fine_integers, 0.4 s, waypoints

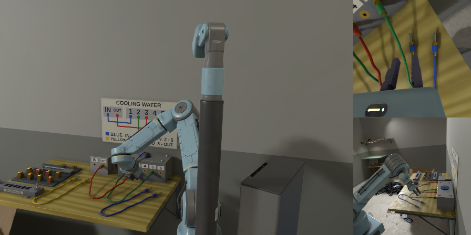R 498 -214 81, -2 -64 -77, -100 4 -1, 26. Base. Camera -357 754 636, 55 -81 -20, -82 -57 2
49783,-21368,8079,17803,-18546,6568,2639,0,0,0

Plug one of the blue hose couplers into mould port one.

49393,-21055,7397,17599,-18705,6466,2640,0,-7,-2
